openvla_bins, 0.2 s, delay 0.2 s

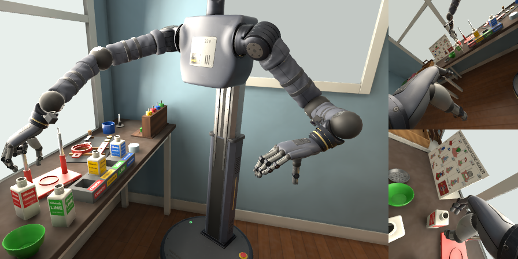R -550 115 810, -4 94 34, -81 17 -56, 48, tips 15 15 124, 24 78 125, 6 78 125, -10 40 66, -21 39 60. L 234 130 702, -30 90 31, 95 28 12, 96, tips 15 12 123, 21 -106 124, 4 -106 125, -13 -107 122, -28 -104 102. Base. Camera 1362, 4 -94 -33

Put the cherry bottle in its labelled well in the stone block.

127 129 127 128 126 129 127 128 128 128 128 128 128 128 128 128 128 128 128 128 128 128 128 128 128 128 128 128 255 128 128 128 128 128 128 128 128 128 128 128 128 128 128 128 128 128 128
